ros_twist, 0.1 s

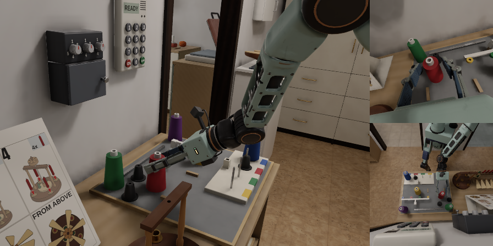R 599 263 98, 75 35 -57, 42 -91 0, 66. Base. Camera 4 717 499, 69 -63 -35, -65 -76 8

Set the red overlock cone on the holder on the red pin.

twist: {linear: {x: 0.000, y: 0.000, z: 0.000}, angular: {x: 0.00, y: 0.00, z: 0.00}}
gripper: {position: 0.035}
cmd_vel: {linear: {x: 0.000, y: 0.000}, angular: {z: 0.00}}
